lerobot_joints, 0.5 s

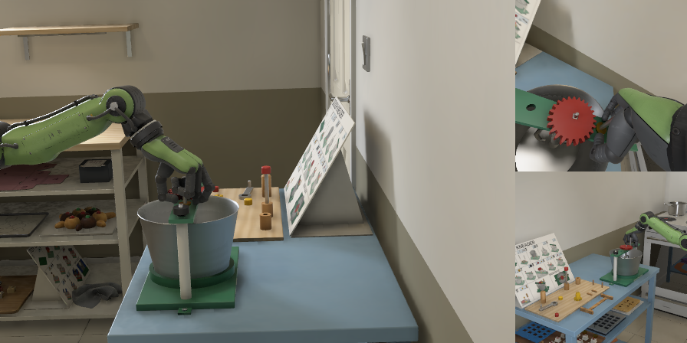R joints 57 8 55 -76 7, 746 -247 170, 0 0 -100, 98 -21 0, 15, tips 17 25 106, 18 69 108, 6 42 69, -10 41 63. Torso joints 697. Base. Camera 1000 -1601 571, -8 97 -24, 100 8 -3
{"j1.pos": 57.4, "j2.pos": 7.7, "j3.pos": 55.1, "j4.pos": -76.0, "j5.pos": 6.8, "grip.pos": 16, "thumb_x.pos": 17.4, "thumb_y.pos": 25.1, "thumb_z.pos": 106.3, "index_x.pos": 17.6, "index_y.pos": 68.7, "index_z.pos": 108.2, "middle_x.pos": 6.2, "middle_y.pos": 42.4, "middle_z.pos": 69.5, "ring_x.pos": -9.9, "ring_y.pos": 40.5, "ring_z.pos": 62.7, "t1.pos": 697.2, "forward.pos": 0.0, "left.pos": 0.0, "turn_left.pos": 0.0}

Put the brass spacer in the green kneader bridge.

{"j1.pos": 60.3, "j2.pos": 7.8, "j3.pos": 56.9, "j4.pos": -80.7, "j5.pos": 6.3, "grip.pos": 17, "thumb_x.pos": 17.4, "thumb_y.pos": 25.1, "thumb_z.pos": 106.3, "index_x.pos": 16.8, "index_y.pos": 68.3, "index_z.pos": 108.1, "middle_x.pos": 6.2, "middle_y.pos": 44.1, "middle_z.pos": 79.4, "ring_x.pos": -9.9, "ring_y.pos": 40.3, "ring_z.pos": 65.6, "t1.pos": 697.3, "forward.pos": 0.0, "left.pos": 0.0, "turn_left.pos": 0.0}
